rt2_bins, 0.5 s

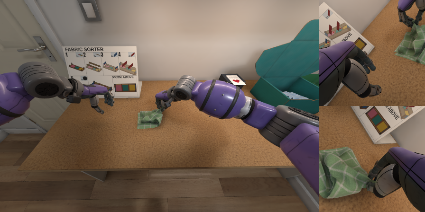R 571 -13 42, 1 1 -100, 78 63 2, 0, tips 16 42 122, 21 56 124, 4 56 124, -13 53 121. L 508 234 123, 1 -1 -100, -91 41 -1, 36, tips 15 -21 125, 21 -72 125, 4 -73 125, -12 -73 122. Base. Head 0 46. Camera 186 0 463, 70 0 -72, 0 -100 0

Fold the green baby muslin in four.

0 132 137 156 129 129 171 255 128 128 128 128 128 128 128 128 128 128 128 128 128 128 128 128 128 128 159 128 128 128 128 128 128 128 128 128 128 128 128 128 128 128 128 128
